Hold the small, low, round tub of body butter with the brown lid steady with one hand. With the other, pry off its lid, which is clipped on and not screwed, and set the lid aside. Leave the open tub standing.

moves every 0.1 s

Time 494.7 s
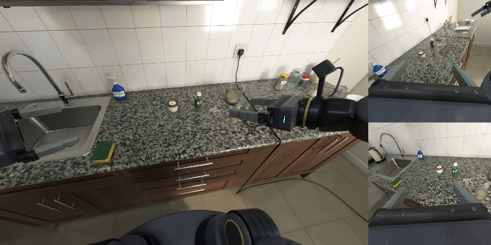C545 R545556328435540565575514565110e578551214 L425558313565526571566527430110e428542206

R500500500500500500482 L500500500500500500490
R496503506 L503503506
R490508514500501499500 L507508514498501500500
R484514525499501498500 L511514525497502500500
R478519533499501497500 L514519533497502500500
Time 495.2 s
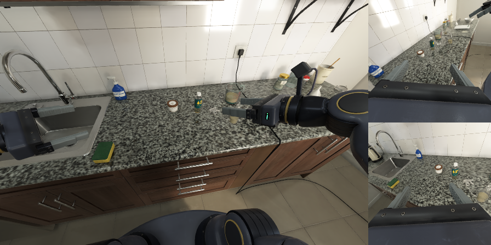C545 R539561336437541566575513564092e578548219 L429563321566528569565525428100e426540210

R475522538499501497500 L517523538496503501500
R474522539499502497500 L518524540496503501500
R473523540500502497500 L518524540496503500500
R473523539500502497500 L518524540496502500500
R473523539500502497500 L518524540496502501500
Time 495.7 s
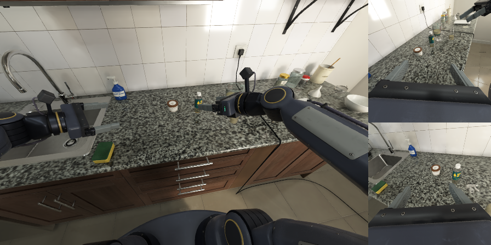C545 R524574358442546567578509562092e578538241 L439577344570534563560520423100e421535232

R474522539500502497500 L518524540496503501500
R474521539499502497500 L517523539496503500500
R473522540499502497500 L518523539496502500500
R473522539500501497500 L518523539496502500500
R473521538500501497500 L518523539496503500500
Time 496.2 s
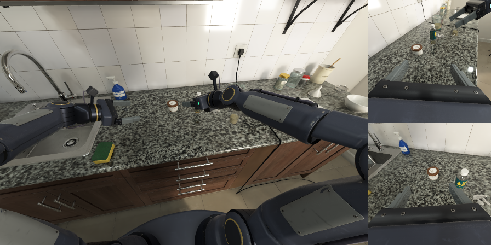C545 R510586380446551567580505560092e576535270 L448590366573540556555513418100e420536259

R473521538500502497500 L518523539496503501500
R473521538500502497500e473504547 L518523538496502501500
R473521538500502497500e464504542 L519523539496502500500
R475520536500502497500e460506537 L518523539496502500500
R481516530500501497500e465506528 L517523538496502501500
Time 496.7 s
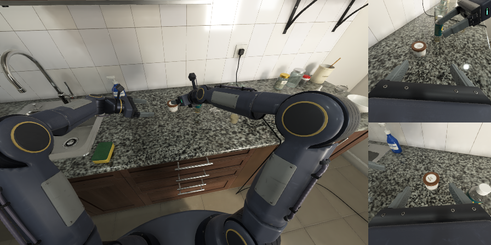C545 R495598400451555568582501557092e562538294 L458603388575545548551506414100e424545285

R485511523500501498500e473507522 L518523539496503501500
R491506513500501499500 L517522537496503500500
L516520535496502500500
L514517529497501500500
L510512521499501500500
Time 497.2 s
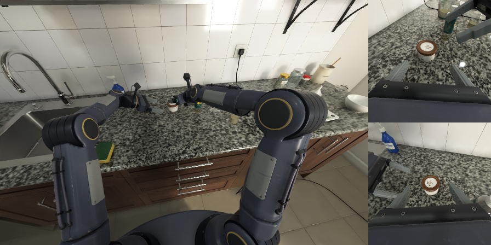C545 R492601405453556568582500557092e554539300 L467615407577549540546500411100e430562307

L505507513
L501502504500500500500
hold
hold
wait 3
L500498498
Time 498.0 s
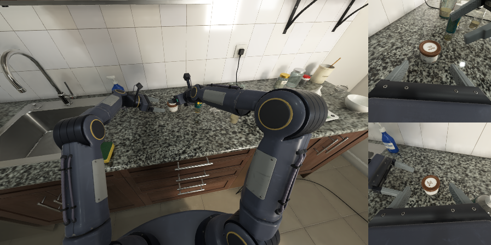C545 R492601405453556568582500557092e554539300 L468616409578549540546500411100e431566310

hold
R500498498
hold
R500499499
L502500500500500500488
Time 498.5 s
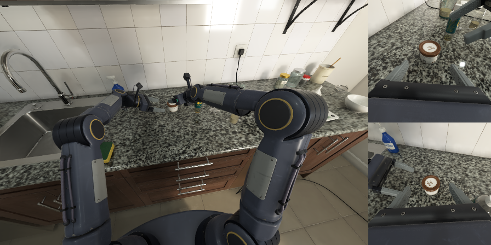C545 R492601405453556568582500557092e554539300 L468616409578549540546500411100e431566310

L510505505501500498500
L518510509502500496500
L523514512503500495500
R499501501500500500491 L525514513503500495500
R495507508 L524514511
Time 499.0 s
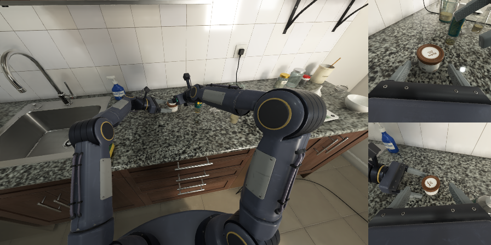C545 R491601406453556568582500557092e554540301 L479623415581542541546500411088e433573315

R491513514 L521512510
R490513515 L517510509
R491511513 L515507506
R495506507 L509503502
hold
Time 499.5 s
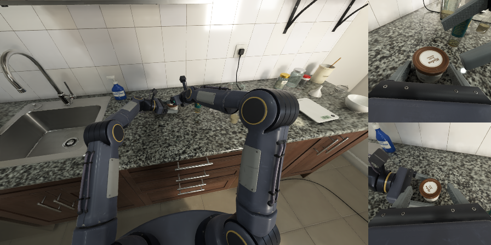C545 R487607412453556568582501557083e549544308 L486627419581541541546500411088e438579319

hold
R500499498 L499499499500499500460
L500499499500500500460
L500499499500500500460
hold
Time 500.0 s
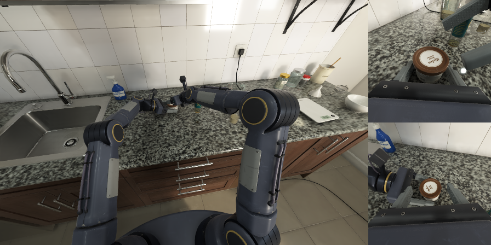C545 R487607412453556568582501557083e549544308 L486627419581541542546500411068e438579319

L500499499500500500460
L500499498500500500460
L500499498500500500490
L500499499500500500490
L500499499500500500490
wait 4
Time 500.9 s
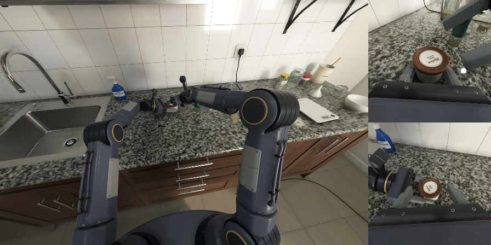C545 R487607412453556568582501557083e549544308 L486627419581541542546500411061e438579319

R495507506 L500500499
R491514513
R490517514 L500501499
R493515511
R496513507
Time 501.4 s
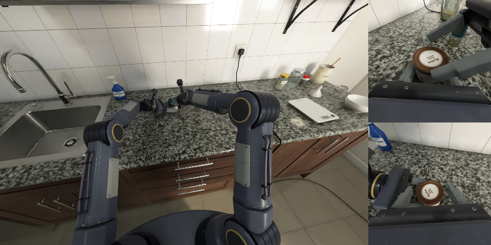C545 R483615419453556568582501557083e546549315 L486627419581541542546500411061e438579319

R497511503
R498506500
R500502500
hold
R500499499500500500460
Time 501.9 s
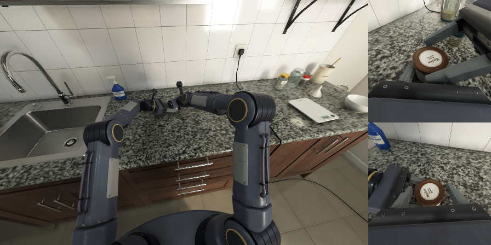C545 R483618419453556568582501557083e545551317 L486627419581541542546500411061e438579319

R500499499500500500460
R500499499500500500460
R500499499501500500460
R500499499500500500490
R500498499500500500490 L500502499500500500500
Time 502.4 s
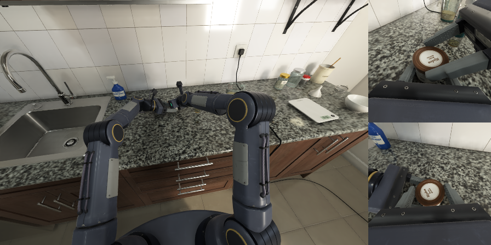C545 R483618419453556568582501557071e545551317 L486627419581541542546500411061e438579319

R500497499500500501490
R500495499499500502500
R500493499498500503500
R501495499498500503500
R500495499498500503500
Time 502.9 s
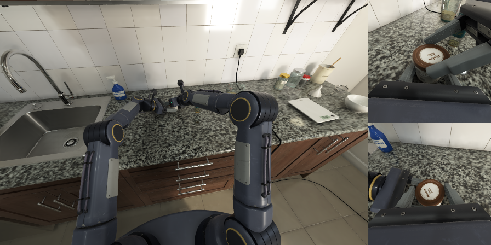C545 R483616419450556567582506557071e547551317 L486627419581541542546500411061e438579319

R500493499498500503500 L500501499
R500491499498500503500 L500500499
R500490499499500501500
R500490499501500498500 L500499499
R500493499
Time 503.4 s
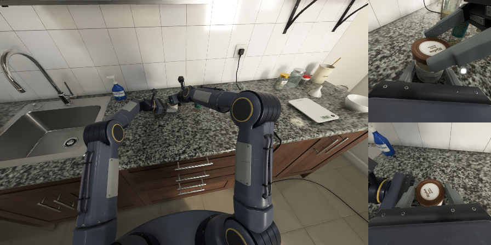C545 R483611419450556566582507556071e547550316 L486627419581541542546500411061e438579319

hold
hold
hold
R504500489501500500500
R509500478502500499500
R514500469502500498500
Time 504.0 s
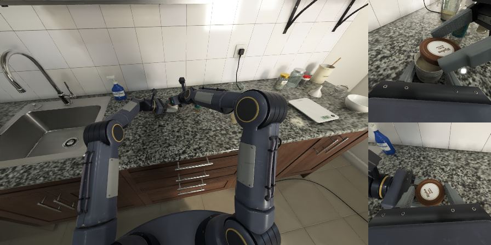C545 R484611416450555567582507556071e550547313 L486627419581541542546500411061e438579319

R516502462501500497500
R518504458501500497500
R518508459502500497500
R514520470
R508530481500500499500
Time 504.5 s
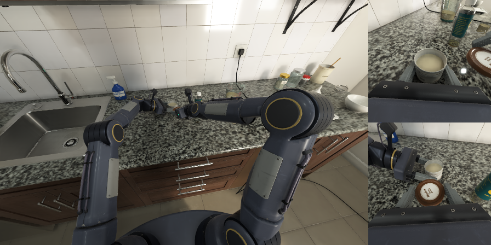C545 R494616395453555569583500556071e559540301 L486627419581541542546500411061e438579319

R504528491
R502522495
R501515497
R500510498e498504508
R499505499
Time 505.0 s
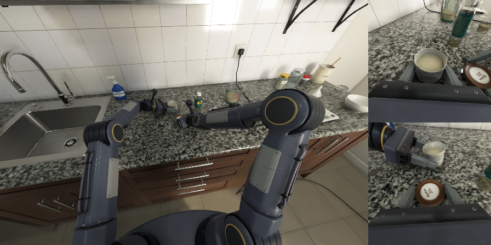C545 R495628393453556569583500556071e561544307 L486627419581541542546500411061e438579319

R499501499
hold
hold
R501499499500500500517 L500499498500500500525
hold
R500499499
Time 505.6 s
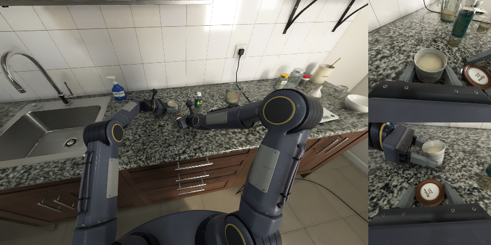C545 R495628393453556569583500556071e561544307 L486627419581541542546500411061e438579319

hold
hold
hold
hold
hold
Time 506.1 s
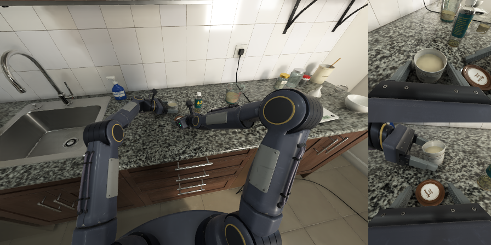C545 R495628393453556569583500557088e561544307 L486627419581541542546500411086e438579319

R500498499 L498499498
R501491497 L491495495500500501500
R503481494 L482488490499500502500
R506473489 L474480485498500503500
R509468485 L471474483498500504500e494478486
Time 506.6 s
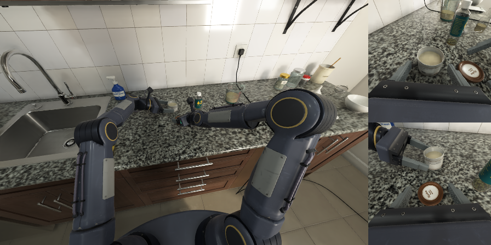C545 R496623391453555569583500556088e562541300 L480624416580543542546500411086e435573315

R512467482 L471469484498500505500
R513469481 L474467485498501505500
R510475484 L478471488498500504500
R507481488 L485478491498500503500
R504490493 L492488495
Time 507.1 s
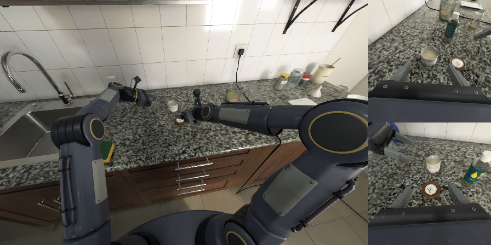C545 R502606382453555569582500557088e566535284 L466607408576552540546500411086e433563309

L498496498
hold
R500499499
hold
hold
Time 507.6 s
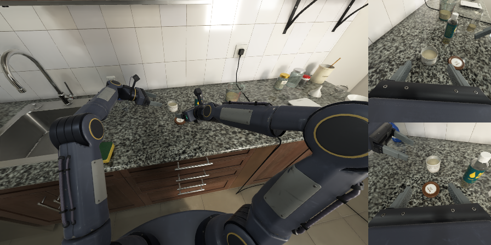C545 R503606381453556569583500556088e566534283 L465606408576552539546500411086e432563308

hold
hold
hold
hold
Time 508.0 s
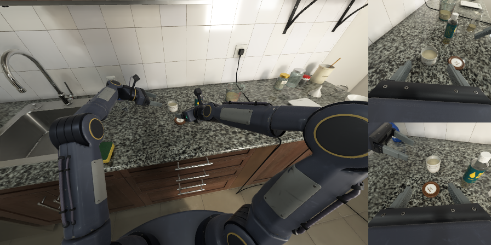C545 R503606381453556569583500556088e566534283 L465606408576552539546500411086e432563308

hold
hold
hold
hold
hold
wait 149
done
